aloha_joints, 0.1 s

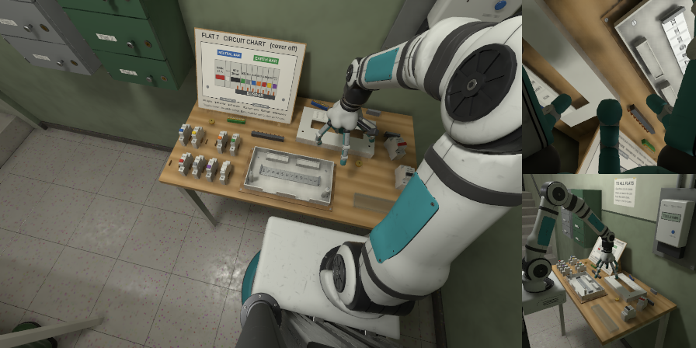R joints -7 14 119 0 47 -83, 504 56 149, 0 0 -100, 0 100 0, 115, tips 0 -118 127, 103 -33 136, 33 46 147, 13 -17 93, -54 -18 147. Torso joints 699. Base. Camera 3 201 774, 43 10 -90, 23 -97 0
[-0.124, 0.250, 2.072, -0.001, 0.821, -1.445, 0.72, 0.000, -0.118, 0.127, 0.103, -0.033, 0.136, 0.033, 0.046, 0.147, 0.013, -0.017, 0.093, -0.054, -0.018, 0.147, 0.699, 0.000, 0.000, 0.000]

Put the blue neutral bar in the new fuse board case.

[-0.124, 0.235, 2.067, -0.001, 0.840, -1.446, 0.73, 0.000, -0.118, 0.128, 0.104, -0.033, 0.136, 0.033, 0.046, 0.147, 0.013, -0.017, 0.093, -0.054, -0.018, 0.147, 0.683, 0.000, 0.000, 0.000]
